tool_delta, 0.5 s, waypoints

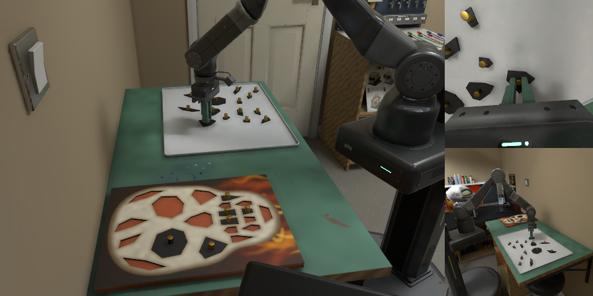R -54 544 1114, 0 100 0, -39 0 -92, 11. Base. Camera 571, 0 51 86, 100 0 0

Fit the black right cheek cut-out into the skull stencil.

R518542459500500475489 B500500500
